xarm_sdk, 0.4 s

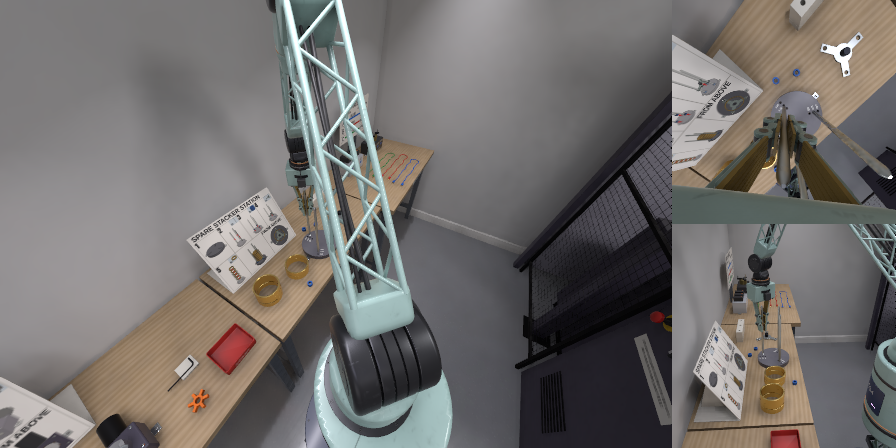R 577 -458 219, 0 0 -100, -81 -58 0, 11. Camera 25 141 908, 39 -60 -70, -84 -54 0
arm.set_servo_cartesian([576.7, -458.4, 219.5, 179.7, 0.0, -54.3])
arm.set_gripper_position(52)

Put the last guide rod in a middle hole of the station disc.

arm.set_servo_cartesian([576.7, -458.4, 216.5, 179.7, 0.0, -53.8])
arm.set_gripper_position(1)
